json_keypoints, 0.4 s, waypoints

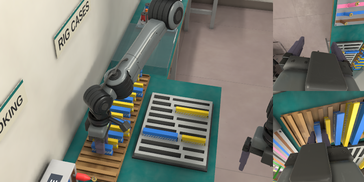R 440 -281 41, 0 0 -100, -96 -27 0, 24. L 449 209 228, 0 0 -100, 0 -100 0, 94. Base. Camera 1081 187 953, -67 -36 -65, -48 88 1
{"right": {"points": [439.8, -281.0, 161.2, 460.7, -275.0, 41.1, 418.3, -286.8, 41.2]}, "left": {"points": [448.6, 208.6, 348.0, 448.6, 151.6, 228.0, 448.6, 265.6, 228.0]}, "base": [0.0, 0.0, 0.000]}

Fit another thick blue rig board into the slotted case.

{"right": {"points": [439.1, -281.5, 160.8, 448.7, -278.7, 40.8, 429.4, -284.1, 40.9]}, "left": {"points": [448.6, 208.8, 348.0, 448.5, 151.8, 228.0, 448.5, 265.8, 228.0]}, "base": [0.2, -0.1, 0.000]}
